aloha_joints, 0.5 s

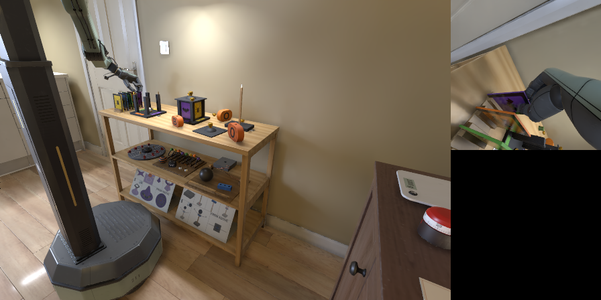R joints -61 39 45 -49 -84 44, 525 448 889, 10 -56 -82, 98 17 0, 0, tips 20 50 147, 27 67 148, 5 68 147, -13 48 80. Torso joints 741. Base. Camera -275 -1096 1185, 69 59 -42, 66 -75 3
[-1.059, 0.681, 0.777, -0.862, -1.470, 0.772, 0.00, 0.020, 0.050, 0.147, 0.027, 0.067, 0.148, 0.005, 0.068, 0.147, -0.013, 0.048, 0.080, 0.741, 0.000, 0.000, 0.000]

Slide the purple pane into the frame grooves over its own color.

[-1.059, 0.656, 0.891, -0.856, -1.520, 0.698, 0.00, 0.025, 0.071, 0.137, 0.027, 0.057, 0.144, 0.005, 0.058, 0.142, -0.013, 0.049, 0.079, 0.741, 0.000, 0.000, 0.000]
